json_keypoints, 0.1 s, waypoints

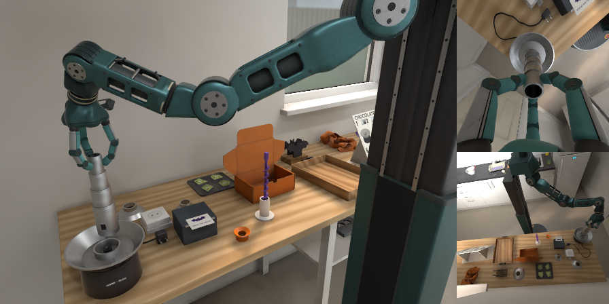R 615 -290 1126, 0 0 -100, -37 93 0, 26, tips 0 -20 152, 19 11 152, -18 11 152. Base. Camera 565 438 1387, -36 -86 -36, -92 39 -3
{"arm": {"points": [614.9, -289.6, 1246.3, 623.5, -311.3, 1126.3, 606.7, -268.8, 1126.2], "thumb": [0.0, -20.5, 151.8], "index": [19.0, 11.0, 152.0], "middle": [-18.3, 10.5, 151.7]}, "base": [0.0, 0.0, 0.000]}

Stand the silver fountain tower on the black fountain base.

{"arm": {"points": [614.7, -289.4, 1247.9, 620.6, -304.1, 1127.9, 609.3, -275.4, 1127.8], "thumb": [0.0, 7.2, 136.0], "index": [-15.0, -10.0, 126.0], "middle": [15.0, -8.8, 126.5]}}
